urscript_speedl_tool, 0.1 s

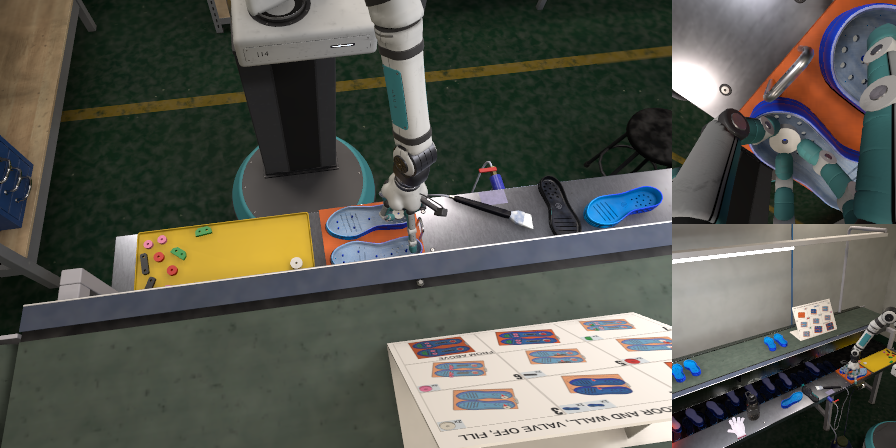R 156 993 512, 0 100 0, -100 0 6, 26, tips 0 -20 147, 101 -33 139, 12 18 147, -12 18 146, -104 -34 137. Base. Camera 1035, 0 90 43, 100 0 0

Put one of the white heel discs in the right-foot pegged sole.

speedl(in_tool([0.000, 0.000, 0.000, 0.00, 0.00, 0.00]), a=5)
rq_move(237)
set_thumb([0.000, 0.000, 0.000])
set_index([0.000, 0.000, 0.000])
set_middle([0.000, 0.000, 0.000])
set_ring([0.000, 0.000, 0.000])
set_little([0.000, 0.000, 0.000])
set_base([0.000, 0.000, 0.00])
